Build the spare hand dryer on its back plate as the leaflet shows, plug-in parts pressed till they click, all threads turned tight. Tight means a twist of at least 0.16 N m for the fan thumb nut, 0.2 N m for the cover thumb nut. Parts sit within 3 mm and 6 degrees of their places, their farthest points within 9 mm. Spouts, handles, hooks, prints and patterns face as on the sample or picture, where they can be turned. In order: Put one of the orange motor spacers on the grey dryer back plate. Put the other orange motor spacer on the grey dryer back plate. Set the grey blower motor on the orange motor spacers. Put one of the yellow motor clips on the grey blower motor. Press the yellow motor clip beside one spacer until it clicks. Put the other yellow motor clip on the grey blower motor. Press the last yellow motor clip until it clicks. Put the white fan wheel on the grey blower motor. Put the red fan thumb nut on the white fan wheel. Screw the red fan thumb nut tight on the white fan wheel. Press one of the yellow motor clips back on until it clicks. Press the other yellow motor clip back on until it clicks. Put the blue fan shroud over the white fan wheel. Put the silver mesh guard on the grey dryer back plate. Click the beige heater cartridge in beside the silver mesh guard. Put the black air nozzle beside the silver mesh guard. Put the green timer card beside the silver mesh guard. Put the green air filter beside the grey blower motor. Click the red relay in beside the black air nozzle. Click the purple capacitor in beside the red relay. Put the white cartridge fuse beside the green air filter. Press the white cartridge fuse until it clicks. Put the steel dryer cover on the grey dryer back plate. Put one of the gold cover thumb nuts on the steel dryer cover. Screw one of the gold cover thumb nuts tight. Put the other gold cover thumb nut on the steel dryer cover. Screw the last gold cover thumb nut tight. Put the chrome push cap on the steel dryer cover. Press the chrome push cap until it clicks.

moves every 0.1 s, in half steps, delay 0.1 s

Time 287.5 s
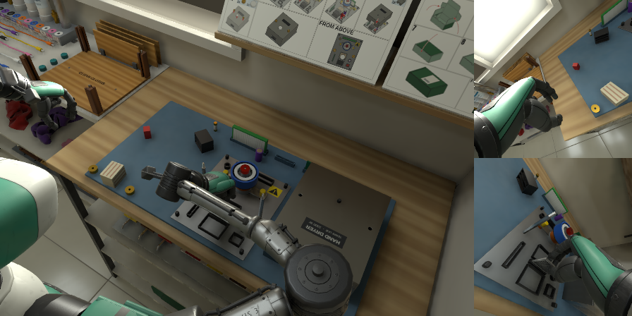C549 R500689370524596488551498586000t515538624i524553625m506553625r490542556l478542551e537630296 L393665420500600500450500413034t515478624i524429625m506428626r490460566l478461559e310626353

R501506499
R499504501
hold
hold
hold
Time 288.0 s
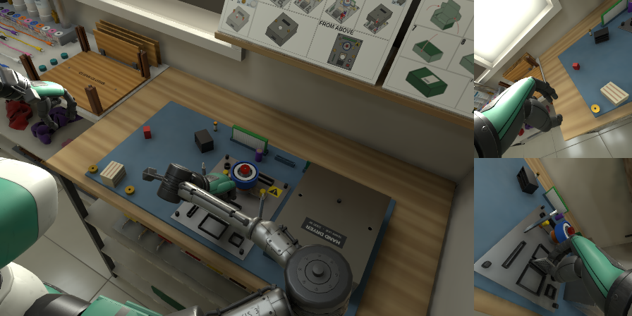C549 R500690371523596488551498586000t515538624i524553625m506553625r490542556l478542551e537630297 L393665420500600500450500413034t515478624i524429625m506428626r490460566l478461559e310626353

R499504499
R499510499
R499512499
R500508500
R500504500
hold
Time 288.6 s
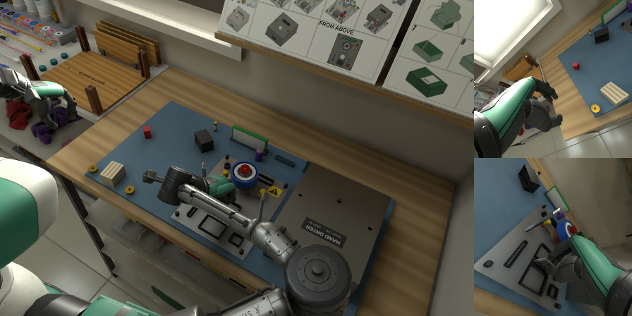C549 R500692371524596488551498586000t515538624i524553625m506553625r490542556l478542551e537631297 L393665420500600500450500413034t515478624i524429625m506428626r490460566l478461559e310626353

hold
Rt500505499i499498499m500497499
Rt501500500i500499500m500500501
Rt500499500i500501500m500501500
Rt500499500i500502500m500502500
Rt500498500i500503500m500503500
